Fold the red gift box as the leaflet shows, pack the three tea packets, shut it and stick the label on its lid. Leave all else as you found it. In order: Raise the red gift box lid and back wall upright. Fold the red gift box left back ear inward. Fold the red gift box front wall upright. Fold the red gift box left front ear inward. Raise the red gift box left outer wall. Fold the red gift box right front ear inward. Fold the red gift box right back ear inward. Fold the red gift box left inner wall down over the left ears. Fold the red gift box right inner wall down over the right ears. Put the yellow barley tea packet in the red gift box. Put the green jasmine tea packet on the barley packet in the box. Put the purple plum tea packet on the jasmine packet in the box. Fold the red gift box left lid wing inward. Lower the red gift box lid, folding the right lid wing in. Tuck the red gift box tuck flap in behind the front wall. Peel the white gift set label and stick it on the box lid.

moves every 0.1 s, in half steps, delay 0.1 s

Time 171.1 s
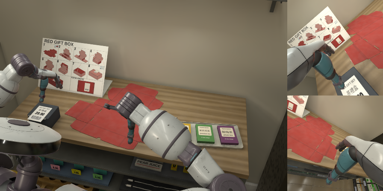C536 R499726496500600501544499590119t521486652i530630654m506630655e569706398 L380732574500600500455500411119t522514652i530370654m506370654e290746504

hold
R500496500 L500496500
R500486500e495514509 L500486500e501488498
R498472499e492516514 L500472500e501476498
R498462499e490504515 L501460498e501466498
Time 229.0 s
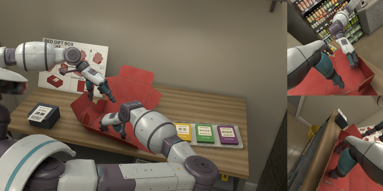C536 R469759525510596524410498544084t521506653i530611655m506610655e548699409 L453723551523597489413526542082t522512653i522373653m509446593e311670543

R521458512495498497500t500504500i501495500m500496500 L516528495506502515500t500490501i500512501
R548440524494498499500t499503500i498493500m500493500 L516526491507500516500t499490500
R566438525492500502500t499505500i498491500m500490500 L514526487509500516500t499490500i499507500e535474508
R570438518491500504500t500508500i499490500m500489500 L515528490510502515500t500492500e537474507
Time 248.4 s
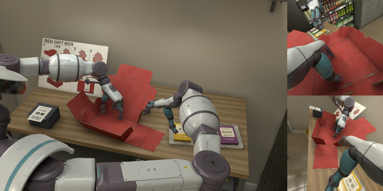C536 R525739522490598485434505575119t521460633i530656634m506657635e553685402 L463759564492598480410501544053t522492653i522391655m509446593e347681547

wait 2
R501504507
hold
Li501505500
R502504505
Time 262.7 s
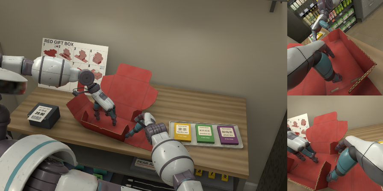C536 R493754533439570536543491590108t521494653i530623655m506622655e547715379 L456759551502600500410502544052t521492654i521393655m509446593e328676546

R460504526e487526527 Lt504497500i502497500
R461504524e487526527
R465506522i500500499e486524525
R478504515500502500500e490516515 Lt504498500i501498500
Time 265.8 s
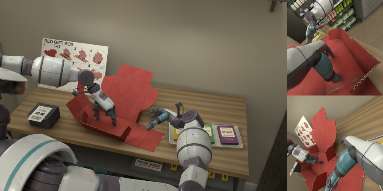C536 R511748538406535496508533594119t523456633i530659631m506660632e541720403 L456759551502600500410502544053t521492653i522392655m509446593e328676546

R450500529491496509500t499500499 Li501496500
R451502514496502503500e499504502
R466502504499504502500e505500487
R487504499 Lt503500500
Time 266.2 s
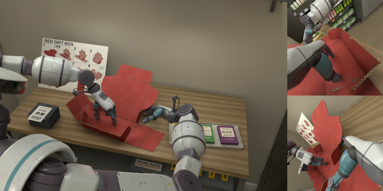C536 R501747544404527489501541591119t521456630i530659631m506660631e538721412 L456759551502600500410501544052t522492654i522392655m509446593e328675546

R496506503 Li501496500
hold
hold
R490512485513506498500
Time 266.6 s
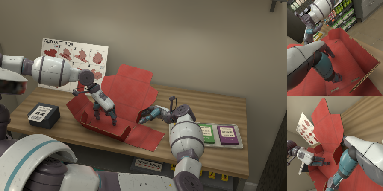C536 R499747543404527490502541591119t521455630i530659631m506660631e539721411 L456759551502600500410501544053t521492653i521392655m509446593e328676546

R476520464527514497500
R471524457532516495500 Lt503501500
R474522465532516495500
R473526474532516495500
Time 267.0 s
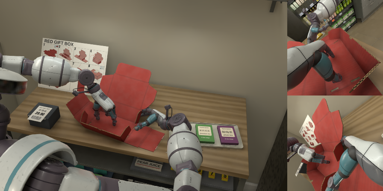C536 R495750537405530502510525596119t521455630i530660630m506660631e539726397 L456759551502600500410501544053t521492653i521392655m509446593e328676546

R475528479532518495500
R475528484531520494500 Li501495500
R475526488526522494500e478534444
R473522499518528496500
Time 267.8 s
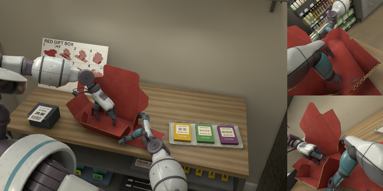C536 R485756533416533542541490590119t521455629i530661630m506660631e535736375 L456759551502600500411502545053t521493653i521392655m509446593e328676546

R493504512m500492508
R498502512499506502500m500490509 Lt504499501
R503502511m500489509 Li501493500
R506500510499506502500m500495504
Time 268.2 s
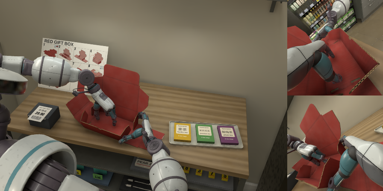C536 R485756534415532543542490590119t519455629i529660630m506654638e535736375 L456759551502600500411502545053t521493653i521393655m509446593e328676546

R507500508496506503500t503503502i500498501m500500498
R507500508t503505504i500496502m501500497
R510498508498504504500t503507505i500495503
R508498507t503506505
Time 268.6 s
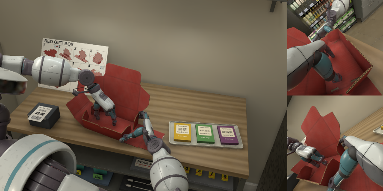C536 R487755535416532544544492590119t518456630i530658631m505650641e536734375 L456759551502600500410501545053t521492653i522392655m509446593e328675546

R508500507t503506504i500497502m500498501
Rt503506504i500497503m500497502
R504502505
Rt503505503i500498502 Li500494500
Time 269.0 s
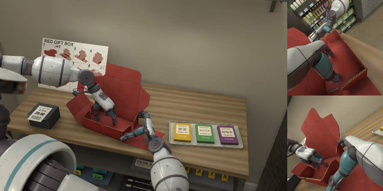C536 R488754535416531544544492589119t519461634i529654634m506648641e536734375 L456759551502600500410501545053t521492653i522392655m509446593e328675546

R502504505t503505504i500497502m500498502
hold
Rm500498501
Rt502500500i500500501
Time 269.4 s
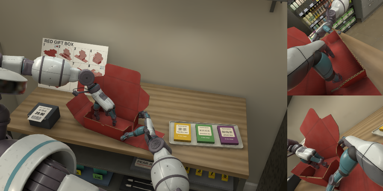C536 R488754535416531545544492589119t519464636i529652636m506646643e536734375 L456759551502600500411501545053t521492653i521392655m509446593e328675546

R503504504495494504500t501500500m500499500
R505500498492482510500t500501500i500499500m500501500 Li501493500
R508498493491476511500t499500500i500500499m500501500
R507498495493480508500
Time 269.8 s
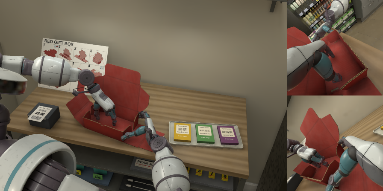C536 R489753534412529539539496592119t520464636i529653636m506647643e535736376 L456759551502600500411501545052t521492653i521392655m509446593e328675546

R508492502490488510500t502501503i501503498m500499500 Lt503501500
R513484509480492519500t503505506 Li500493500
R516478513476496523500t502509508i500503499e523466524
R517478519473498524500t501510506i500502499m501499500 Lt503502500
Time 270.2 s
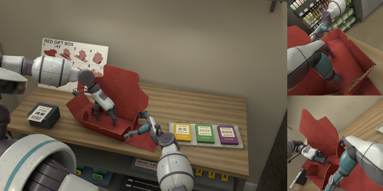C536 R490751533407524528530504595119t520465638i530654635m505650642e535735380 L456759551502600500411501545052t521492653i522392655m509446593e328675546

R510482519477506521500t500507504
R499492518485518515500t500500501i500499501
R491502516491524509500t500494496i500496502m500497501
R491502513495524504500t500499499i500493504m500495502
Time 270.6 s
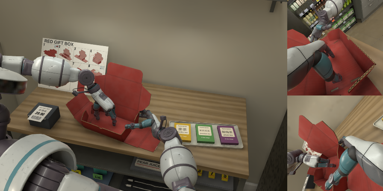C536 R491745536405512529531527591119t521475646i530657634m506649642e539729382 L456759551502600500411502545053t521492653i521392655m509446593e328676546

R493506508502516501500t500505501i500492504m500494502
R494510503508508498500 Lt504502501
R498512504508504498500i500497502m500495502
R504510505505502498500t500504501i500498502
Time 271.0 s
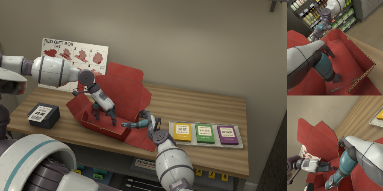C536 R490746538409511540542526587119t521476645i530648638m506646643e540728380 L456759551502600500411502545053t521492653i521392655m509446593e328676546

R510508508505500498500t500503502i500498502m500496502
R510508508t500504502i500496503m500495503
R511508509503500499500t500504502i500496503m500495503
R511508509504500497500t500505501i500496503m500495503 Lt504503500
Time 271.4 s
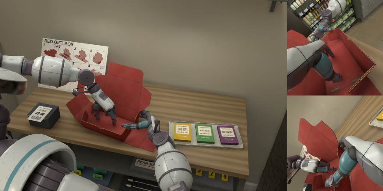C536 R490747538409510541543522588119t522481647i530645641m506642645e538731379 L456759551502600500411501545052t521492654i521392655m509446593e328675546

R507512508506500497500t500505501i500496502m500496502
R506512510508500498500t499504501i500497502m500496502 Li501492499
R506514510509500496500t498503501i500497502
R504514509512500495500t497503501i500497502m500497502 Lt504503500
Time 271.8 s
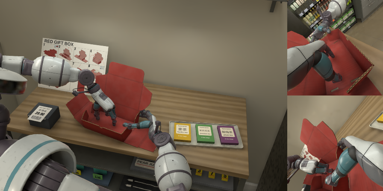C536 R492747539410510541543517589119t525487649i530640644m506637648e535735380 L456759551502600500411502545052t521492653i521392655m509446593e328676546

R502514505512500495500t496503501i500496502m500497502
R501516503512500495500t494503501i500496503m500497502
R500514500509502496500t493502501i500496503m500497502
Rt492502501i500496503m500497502
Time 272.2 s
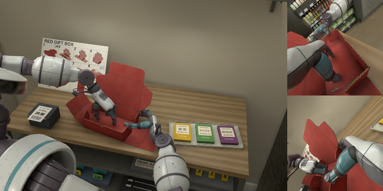C536 R492748540410511542543511590119t530491651i529638646m506633651e531741380 L456759551502600500411501545053t521492653i521392654m509446593e328675546

Rt491502501i500495503m500496502
Rt491502500i500495502
Rt491502500i500495502m500496501
Rt491503501i500494503m500495502 Lt504503500
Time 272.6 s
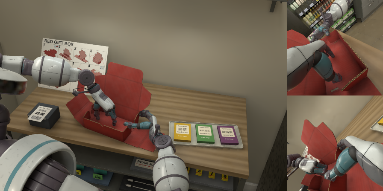C536 R492748540410511543544509589115t531497653i529634649m506630653e531741379 L456759551502600500411501545053t521492653i521392654m509446593e328675546

Rt492511503i500487506m500486501
Rt492510503i500487506
Rt493511501i500486505m500486500
Rt495502499i500494501m500492500
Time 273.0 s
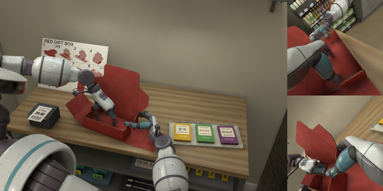C536 R492749540410511543544508589093t527507656i529622655m506620654e530742379 L456759551502600500411501545053t521492653i521392654m509446593e328676546

Rt495496499i500499500m500496500
Rt495492499i500503499 Li500492500
R501510503501498498500t495491499i501504499
R499512502504498497500t495491498
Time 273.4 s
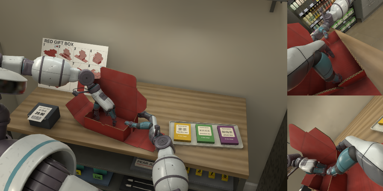C536 R492749540410510543544507589086t527510656i529618656m506616655e530742379 L456759551502600500411501545053t521492653i521392654m509446593e328675546

R499512502505500498500t494491498i500502499 Lt504504501
R497514501t493491498i500502499m500499500
R497514501504500497500
Rt491491499 Lt504504500
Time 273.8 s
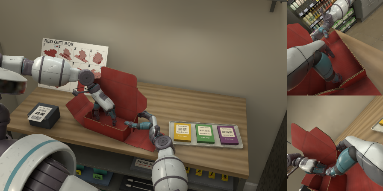C536 R492749540410510543544506590090t530508655i530621655m506615655e529744380 L456759551502600500411501545053t521492653i521392655m509446593e328675546

Ri500501500
hold
hold
R497512496t490491498i500501500m499500500
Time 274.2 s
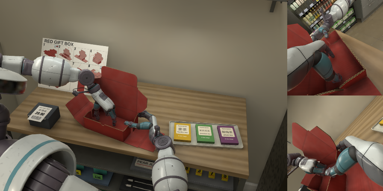C536 R492749540410511543544505590092t531506655i530622655m506616654e529744380 L456759551502600500411501545053t521492653i521392655m509446593e328675546

R496512495t490487498i500503500m500505500
R496514495t490483498i500505499m500511500
R496514495t490482497i500505499m501511500
R496516495t486483496m500508500
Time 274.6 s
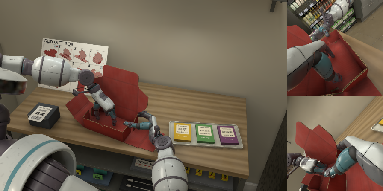C536 R492749539410510543544505590106t534499655i530627654m506625655e529744379 L456759551502600500411501545053t521492653i521392655m509446593e328675546

Rt484484495m500503500 Lt504505500
R497516501t483484495
R498516504t481485495
Rt479487494
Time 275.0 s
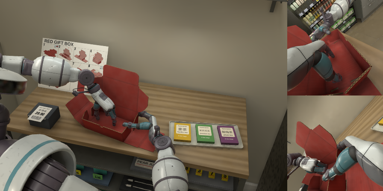C536 R492748539410510543544506590119t535489653i530630653m506630655e529743379 L456759551502600500411501545053t521492653i521392655m509446593e328676546

Rt477491495i500498501
Rt483500499i500499500
Rt487507502i500497501m500498500
Rt489508502i500497501 Li501491500
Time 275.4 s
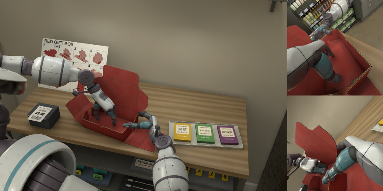C536 R492748539410510543544507590119t533484651i530629654m506630655e530742379 L456759551502600500411501545053t521492653i521392655m509446593e328676546

Rt489507502i500497501m500496500 Lt505505500
Rt488501500
Rt488497499i500499500
L496544498
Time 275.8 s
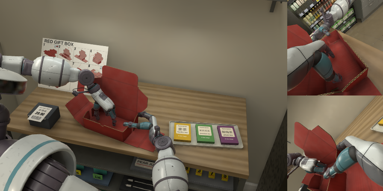C536 R492749539410511543544506590108t533497655i530626655m506626655e529743379 L456759551502600500411502545053t522492653i522392655m509446593e328676546

Rt488494498 Li500490499
Ri500502499m500501500
Rt488495499
R495516502504500497500t488499500i499500500m500499500 Lt504505500
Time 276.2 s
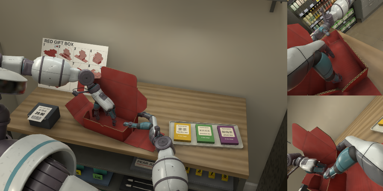C536 R492749539410510543544505590107t533497655i530623656m506626655e529743379 L456759551502600500411502545053t522492653i521392655m509446593e328676546

R495516504
R495516504505500496500m500498500 Li500490498
R497516505e493510501
Rt489496499i500499500
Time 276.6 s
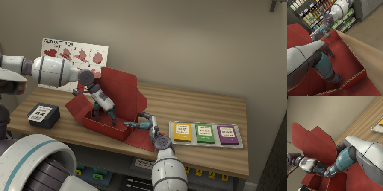C536 R492749540411511544545504589102t533501656i529623656m506625655e529744379 L456759551502600500411501545053t521492653i521392654m509446593e328676546

R500516504502498496500m500499500
R498514504
R496514503504500497500t489496499
hold
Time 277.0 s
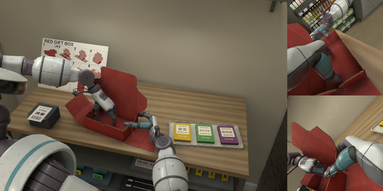C536 R493749540411512543544503590101t533500656i530620656m506624655e529743380 L456759551501600500411501545053t521492653i521391654m509446593e328675546

hold
Li501491500
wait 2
R498516504 L496512500
R497518505 L496480500t502501500i500499501e491482500
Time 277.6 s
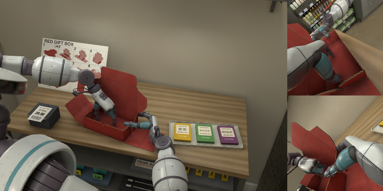C536 R493749540411512544545503589100t533501656i530619657m506624655e529743379 L456759551501600500411501545055t522493653i521391654m509446593e328675546

Rt489497499 L499438502498498499500t498493500i500510501e488464500
Rt488499499i500503499m500499500 L495406504497496496500t497488500i500514501e476456498
Rt488501500i500502499 L476406510496494491500t498488500i500511500e454470493
Rt490501500i500501499m500498500 L460414519493494484500t499490500i500509500e434488487
